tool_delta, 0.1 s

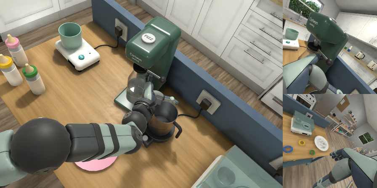R -34 387 -173, 0 100 0, 98 0 -19, 81, tips 13 -10 103, 18 89 104, 3 90 105, -11 90 102. L 158 577 430, 88 21 42, 45 -10 -89, 81, tips 13 31 89, 12 -110 89, 2 -111 90, -11 -111 88. Camera 1683, 10 82 56, 99 -12 0

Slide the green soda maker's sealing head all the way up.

R498499500500500500500 L506500497501499503500t500500500i513498499m501500500r500501500
